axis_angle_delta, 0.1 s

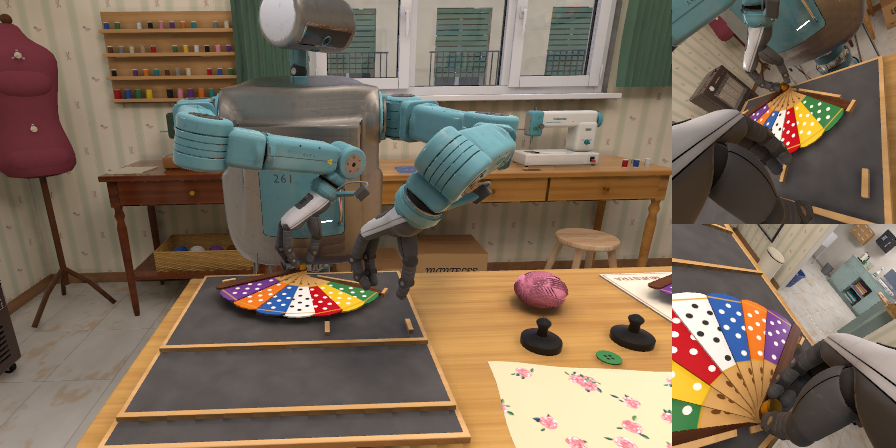R 312 1 55, 0 0 -100, 34 -94 0, 14, tips 15 31 124, 24 60 126, 7 61 125. L 539 140 104, 1 0 -100, 72 70 1, 42, tips 15 -18 124, 21 -75 125, 4 -75 125. Base. Camera 1112 49 385, -95 3 -30, 3 100 -1

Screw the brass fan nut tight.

right position: 0.0 0.0 0.0; gripper: 0.0; thumb: 0.0 0.7 -0.2; index: 0.0 -0.1 -0.1; middle: -0.1 -0.5 -0.1
left gripper: 4.2; thumb: 0.0 0.0 0.0; index: 0.0 0.0 0.0; middle: 0.0 0.0 0.0
base: 0.0 0.0 0.0
